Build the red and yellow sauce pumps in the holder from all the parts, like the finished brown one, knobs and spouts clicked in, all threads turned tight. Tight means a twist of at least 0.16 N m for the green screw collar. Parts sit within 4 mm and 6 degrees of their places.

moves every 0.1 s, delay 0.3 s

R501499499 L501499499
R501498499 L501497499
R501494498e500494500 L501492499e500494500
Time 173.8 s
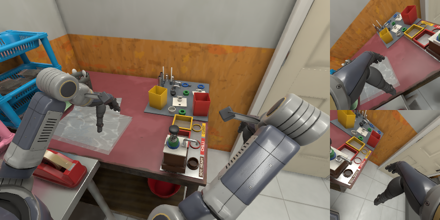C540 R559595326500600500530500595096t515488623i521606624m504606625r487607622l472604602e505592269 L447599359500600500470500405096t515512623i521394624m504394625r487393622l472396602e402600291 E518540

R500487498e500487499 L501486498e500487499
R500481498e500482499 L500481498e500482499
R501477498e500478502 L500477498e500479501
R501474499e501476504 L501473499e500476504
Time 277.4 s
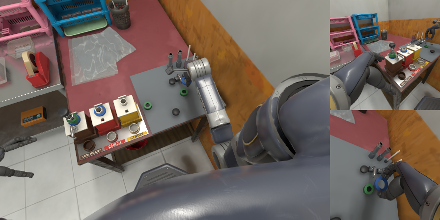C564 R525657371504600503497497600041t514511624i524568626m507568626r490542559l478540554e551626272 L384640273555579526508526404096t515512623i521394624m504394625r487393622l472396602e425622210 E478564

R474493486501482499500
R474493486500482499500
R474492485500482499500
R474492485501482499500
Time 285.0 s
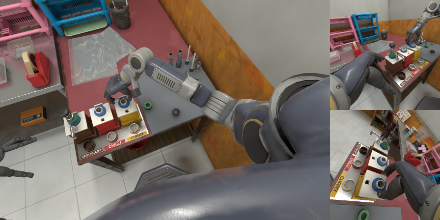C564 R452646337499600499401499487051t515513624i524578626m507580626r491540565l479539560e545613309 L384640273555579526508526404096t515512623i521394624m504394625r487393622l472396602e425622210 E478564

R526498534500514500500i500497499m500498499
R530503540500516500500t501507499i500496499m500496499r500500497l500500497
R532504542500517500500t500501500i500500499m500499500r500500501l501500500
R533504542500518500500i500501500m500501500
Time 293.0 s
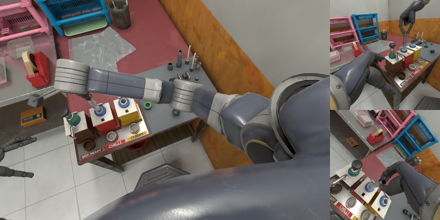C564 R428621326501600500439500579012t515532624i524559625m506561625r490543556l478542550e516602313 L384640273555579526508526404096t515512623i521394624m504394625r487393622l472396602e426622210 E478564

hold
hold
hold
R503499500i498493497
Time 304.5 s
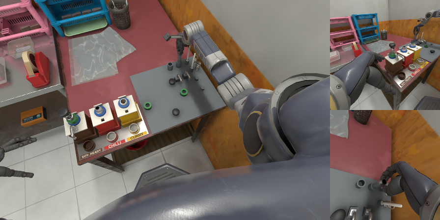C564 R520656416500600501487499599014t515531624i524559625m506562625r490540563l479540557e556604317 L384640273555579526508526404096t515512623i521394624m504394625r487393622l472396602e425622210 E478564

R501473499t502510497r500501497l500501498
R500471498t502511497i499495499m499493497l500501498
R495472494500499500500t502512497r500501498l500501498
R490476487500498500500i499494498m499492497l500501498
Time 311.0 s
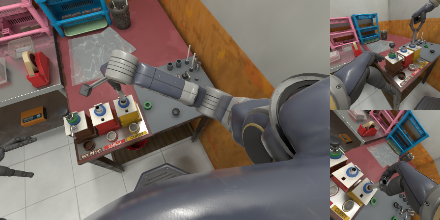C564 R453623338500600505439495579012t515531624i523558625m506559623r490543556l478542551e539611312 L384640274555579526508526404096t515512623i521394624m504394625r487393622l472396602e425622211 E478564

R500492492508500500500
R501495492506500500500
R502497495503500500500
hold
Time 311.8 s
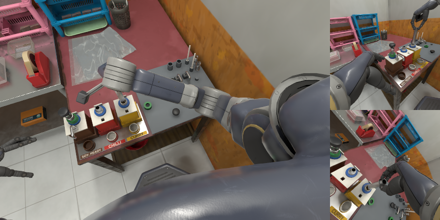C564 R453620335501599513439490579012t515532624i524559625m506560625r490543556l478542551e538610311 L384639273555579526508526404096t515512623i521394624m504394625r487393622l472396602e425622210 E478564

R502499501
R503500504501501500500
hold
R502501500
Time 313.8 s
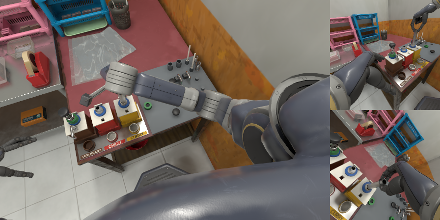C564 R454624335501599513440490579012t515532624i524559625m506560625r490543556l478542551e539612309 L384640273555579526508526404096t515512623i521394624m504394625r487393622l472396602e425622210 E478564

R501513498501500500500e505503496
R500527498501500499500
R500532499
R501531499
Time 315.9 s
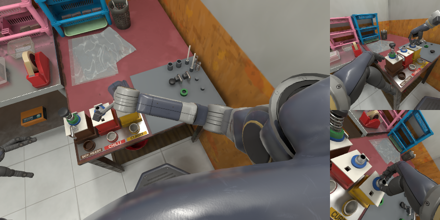C564 R453647335503599514439491579017t515530625i524561625m506562625r490543556l478542551e545618300 L384640273555579526508526404096t515512623i521394624m504394625r487393622l472396602e425622210 E478564

R502499500r500497504l501498506
Rr500497504
Rr500499504l500500503
Rr500501503l500500502e497505491
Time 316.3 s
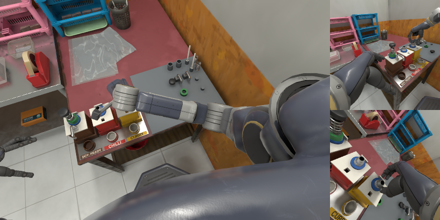C564 R453644335503599514439491579028t515525625i524568625m506568625r490543559l478541553e544617301 L384640273555579526508526404096t515512623i521394624m504394625r487393622l472396602e425622210 E478564

Rr500500502e494510481
Rr500500502e493510478
R501499499l501500501e493508479
Re493507481
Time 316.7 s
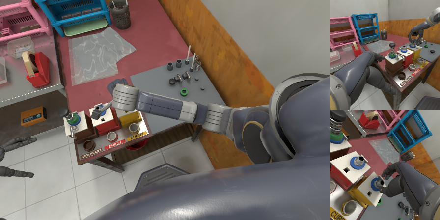C564 R453644335503599514439491579029t515525625i524569625m506568625r490540564l478540558e544618300 L384640273555579526508526404096t515512623i521394624m504394625r487393622l472396602e425622210 E478564

Re493506482
Re494505484
Re495504487
hold
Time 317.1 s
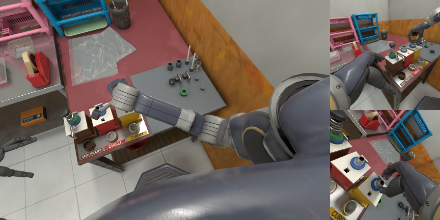C564 R453644335503599514439491579029t515525625i524569625m506568625r490540566l479539559e540622290 L384640273555579526508526404096t515512623i521394624m504394625r487393622l472396602e425622211 E478564

hold
R502498500m501501500
R503491501500499500500t500491500i500508500m501509500
R506484502500498500500t500483500i500517500m500517500
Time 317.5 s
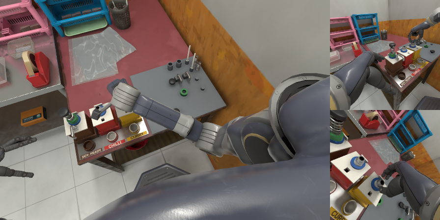C564 R453644335503599514439491579029t515525625i524569625m506568625r490540566l479540560e538624285 L384640273555579526508526404096t515512623i521394624m504394625r487393622l472396602e425622211 E478564

R512484505499495501500t500484500i500516500m500516500
R519490508497491501500
R527502512495488501500m500504500
R533514516494486501500
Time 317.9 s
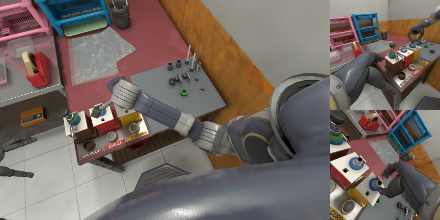C564 R455640336503599514437491577051t515514625i524580626m506580625r490540566l479539560e539624285 L384640273555579526508526404096t515512623i521394624m504394625r487393622l472396602e426622210 E478564

R534521517494485501500
R532526515494485500500
R524533511496488500500
R516539507498493500500
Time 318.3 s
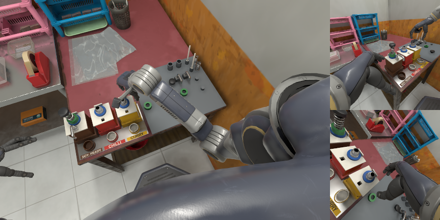C564 R465641341500600508426495567063t515508625i524586626m506586625r490540566l479540560e544625281 L384640273555579526508526404096t515512623i521394624m504394625r487393622l472396602e425622211 E478564

R509544503499496500500
R506544502499497500500
R504536501
R503525500
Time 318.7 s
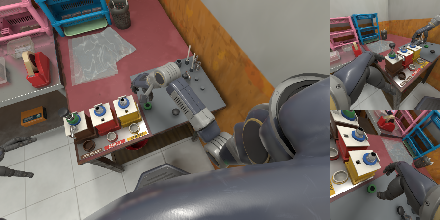C564 R476656346499600501415499553064t515507625i524586626m506587625r490540566l479540560e546626276 L384640273555579526508526404096t515512623i521394624m504394625r487393622l472396602e425622210 E478564

R501513499
R501504499
hold
hold
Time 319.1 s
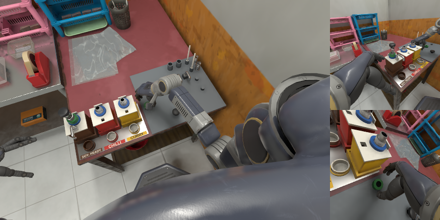C564 R477673347500600499414500550064t515507625i524586626m506587625r490540566l479540560e547626273 L384640273555579526508526404096t515512623i521394624m504394625r487393622l472396602e425622210 E478564

hold
hold
hold
R500500500
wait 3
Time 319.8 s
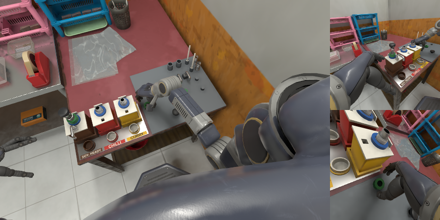C564 R477673347500600500414500550064t515507625i524586626m506587625r490540566l479540560e547626273 L384640273555579526508526404096t515512623i521394624m504394625r487393622l472396602e425622210 E478564

R501506500t500504500i500496500m500495500
R502512500501500500500
R502513499i500495500m500495500
R502511499t500504500i500495500m500495500
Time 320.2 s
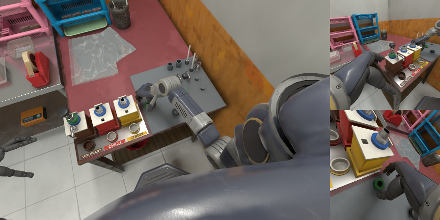C564 R477674347500600500414500550063t515507625i524586626m506587625r490540566l479540560e547626274 L384640273555579526508526404096t515512623i521394624m504394625r487393622l472396602e425622210 E478564

R501508499i500495500m500495500
R501504500t500504500i500495500m500495500
R501502500t500504500i500495500m500495500
Rt500504500i500495500m500495500
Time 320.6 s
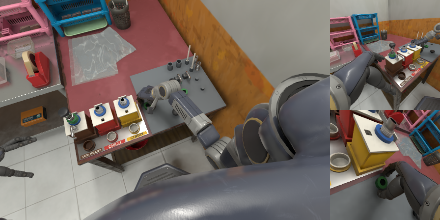C564 R477679347500600500414500550052t515512625i524580626m506580625r490540566l479540560e547626273 L384640273555579526508526404096t515512623i521394624m504394625r487393622l472396602e425622210 E478564

Rt500504500i500495500m500495500
Rt500505500i500494500m500495500
R501499499t500505500i500494500m500495500
Rt500501500i500497500m500495500
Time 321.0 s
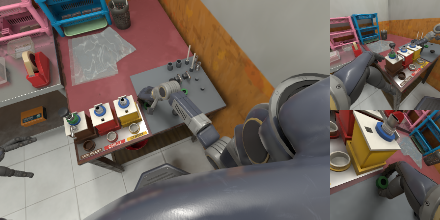C564 R477680347500600500414500550042t515517625i524574626m506574625r490540566l479540560e547626273 L384640273555579526508526404096t515512623i521394624m504394625r487393622l472396602e425622210 E478564

Rt500503500m500499500
Rt501508499i500497499m500499499r500500499l500500499
Rt501513498i499495499m500497499r500500497l500500497
R501498499t501514497i499494498m500495498
R501492499i499493498r500500497
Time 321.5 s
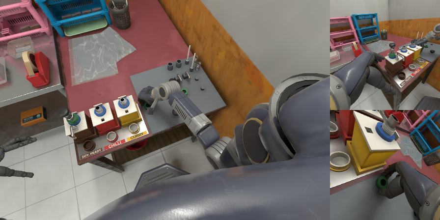C564 R477680347500600501414499550037t515517625i524570626m506569626r490540566l479540560e547626273 L384640273555579526508526404096t515512623i521394624m504394625r487393622l472396602e425622210 E478564

R501485499500499500500t501513497i499491498m500493498r500500497l501500498
R500474499l501501498
R499464499500498500500r500500497l501501498
R497456498500496500500i499492499r500500497l500500498
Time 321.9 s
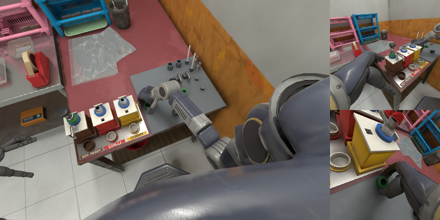C564 R477678347500600501413499550034t515520624i524570625m506570625r490540563l479540557e547626273 L384640273555579526508526404096t515512623i521394624m504394625r487393622l472396602e425622210 E478564

R495452498500494500500
R493454496500492500500t501514498r500501497l500500498
R491460495499490500500
R488469494499486500500
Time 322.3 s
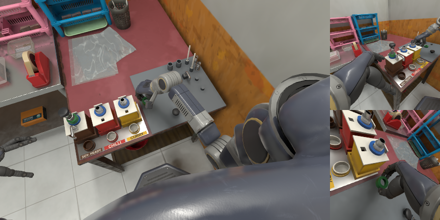C564 R476664346500600501412499547034t515519624i524569626m506569625r490540560l479540554e546626275 L384640273555579526508526404096t515512623i521394624m504394625r487393622l472396602e425622210 E478564

R485475493500483500500r499501499l500501499
R484478492500482500500
R485481492500482500500
R485484492500482500500r500501499l500501499
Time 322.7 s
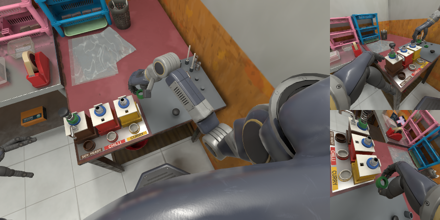C564 R472646344500600501405500532034t515519625i524569626m506569625r491541557l479540552e545624285 L384640273555579526508526404096t515512623i521394624m504394625r487393622l472396602e425622210 E478564

R484486492499482500500
R484490492499482500500
R484493492500482500500e493488521
R484496492500482501500
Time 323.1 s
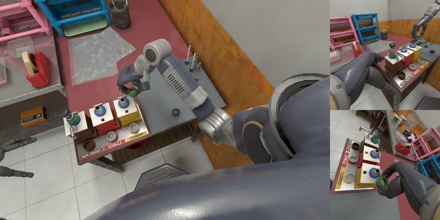C564 R464638341500600501400500505034t515519625i524569626m506569625r490542556l478541552e542620296 L384640273555579526508526404096t515512623i521394624m504394625r487393622l472396602e425622210 E478564

R485498493500483501500
R485499492500483500500
R485499492500482500500
R484499492500482501500
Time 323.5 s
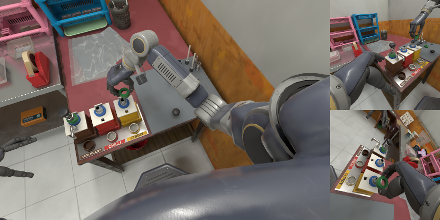C564 R457635338500600500403500477034t515519625i524569626m506569625r490542556l478542551e538614306 L384640273555579526508526404096t515512623i521394624m504394625r487393622l472396602e425622210 E478564

R484500492500483501500
R485500492500483500500
R485499492500482500500
R484499492500482501500
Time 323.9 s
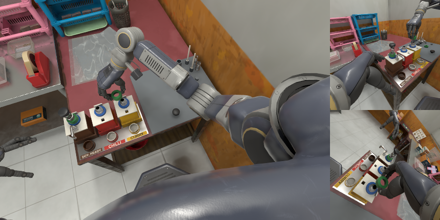C564 R449634334500600500413500451034t515519625i524569626m506569625r490542556l478542551e531609312 L384640273555579526508526404096t515512623i521394624m504394625r487393622l472396602e425622210 E478564

R484500492500482500500
R485500492500482500500
R485499493500483501500
R485499493500483501500
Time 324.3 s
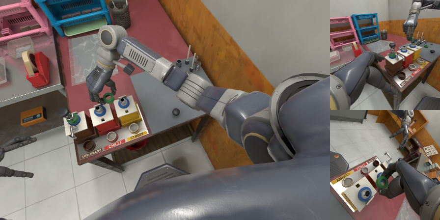C564 R441635331500600500430500429034t515519625i524569626m506569625r490542556l478542551e522602316 L384640273555579526508526404096t515512623i521394624m504394625r487393622l472396602e426622210 E478564

R485499492500483500500
R488501493500486500500
R491505494501489500500
R495511496501493500500
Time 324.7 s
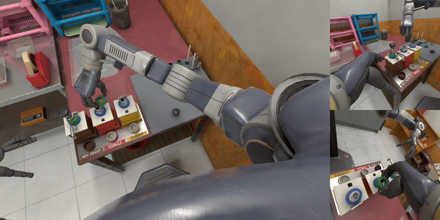C564 R434635328500600500452500412034t515519625i524569626m506569625r490542556l478542551e510592318 L384640273555579526508526404096t515512623i521394624m504394625r487393622l472396602e426622210 E478564

R498515498500496501500
R500510499
R501503500
hold
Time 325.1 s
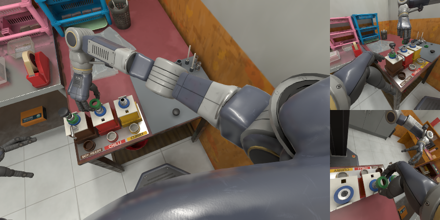C564 R429638325501600501468501405034t515519625i524569626m506569625r490542556l478542551e501585316 L384640273555579526508526404096t515512623i521394624m504394625r487393622l472396602e426622210 E478564

hold
hold
hold
hold
